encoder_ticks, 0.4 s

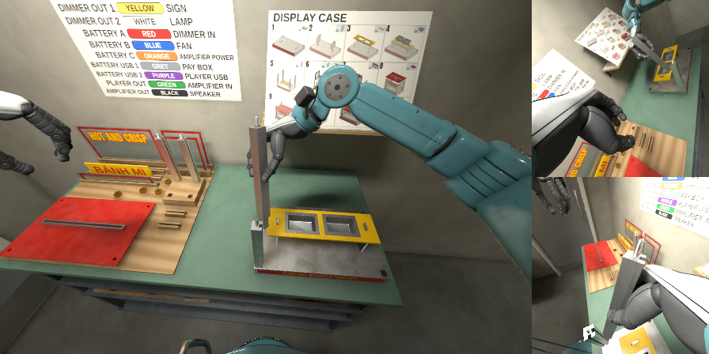R joints 82 26 -67 92 101 -72 34, 423 13 357, -57 30 -76, 68 70 -24, 19, tips 15 29 124, 21 62 125, 4 62 126. L joints 93 89 -56 116 112 -82 -8, 358 361 450, 0 0 -100, -76 65 0, 30, tips 15 -25 124, 21 -69 126, 4 -69 125. Torso joints 406. Base. Head 0 45. Camera 120 -1 646, 71 0 -70, 0 -100 0
2981,2344,1284,3093,3202,1223,2432,19,15,29,124,21,62,125,4,62,126,3102,3065,1408,3371,3320,1110,1957,30,15,-25,124,21,-69,126,4,-69,125,406,0,0,2048,2049,2556

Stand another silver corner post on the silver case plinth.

2983,2342,1283,3092,3201,1224,2435,4,17,47,118,21,51,121,5,55,122,3101,3067,1408,3369,3321,1110,1953,30,15,-25,124,21,-69,125,4,-69,125,406,5,-103,2110,2050,2556
